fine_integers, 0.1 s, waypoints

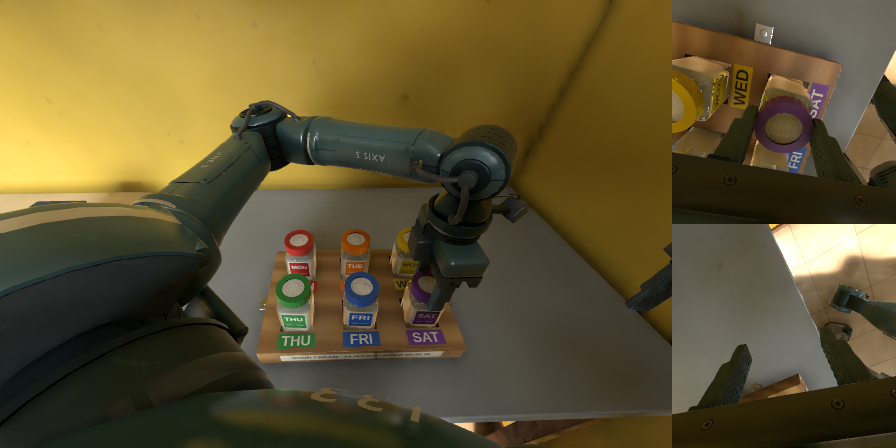R 429 -145 167, 0 0 -100, -89 -45 0, 70. L 363 90 115, 1 -1 -100, -75 -66 0, 52. Base. Head 40 41. Camera 94 54 442, 58 48 -66, 64 -77 0
42893,-14521,16743,26750,-16373,-2,7003,36253,9048,11458,28614,-12849,144,5225,0,0,0,6983,7173

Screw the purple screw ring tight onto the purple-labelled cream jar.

42892,-14483,16673,26709,-16409,-26,7003,36215,9224,11450,28459,-13351,172,4195,-2,4,2,6981,7173
